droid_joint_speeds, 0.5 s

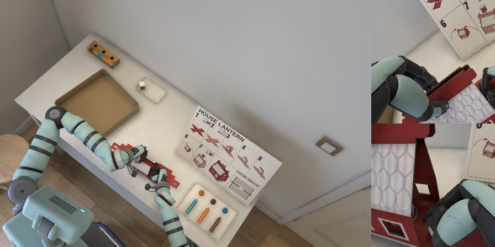R joints 56 41 -52 103 56 -44 89, 539 21 11, -11 74 -66, 99 15 0, 0, tips 18 37 68, 14 41 105, 5 36 63. L joints 99 54 -76 120 85 -101 138, 526 66 125, 8 -16 -98, -98 -20 -5, 17, tips 13 -25 103, 17 -53 104, 3 -57 104. Torso joints 162. Base. Camera 233 -330 1549, 35 24 -91, 68 -73 7

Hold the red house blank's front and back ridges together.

[0.00, 0.00, 0.00, 0.00, 0.00, 0.00, 0.00, 1.00, 0.000, 0.000, 0.000, 0.000, 0.000, 0.000, 0.000, 0.000, 0.000, 0.00, 0.00, 0.00, 0.00, 0.00, 0.00, 0.00, 1.00, 0.001, -0.023, -0.009, -0.001, 0.027, -0.010, 0.001, 0.018, -0.004, 0.000, 0.000, 0.000, 0.000]
